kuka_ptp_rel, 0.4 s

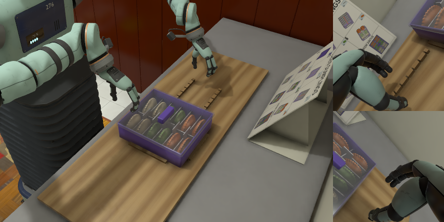R joints 92 51 -73 123 92 -108 128, 459 -68 216, -1 0 -100, 100 -2 -1, 55, tips 12 5 105, 18 73 105, 4 73 105. L joints 44 74 -40 111 76 -68 56, 519 299 126, 0 0 -100, -98 20 0, 50, tips 13 -8 104, 18 -71 106, 4 -70 105. Torso joints 245. Base. Camera 928 -603 842, -38 62 -68, 85 53 1

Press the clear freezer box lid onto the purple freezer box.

R: PTP_REL {A1 0.15, A2 0.28, A3 0.04, A4 0.37, A5 0.27, A6 -0.09, A7 0.18}
R: GRIP(55.4)
L: PTP_REL {A1 0.00, A2 0.02, A3 0.00, A4 0.06, A5 -0.02, A6 -0.03, A7 0.06}
L: GRIP(49.6)
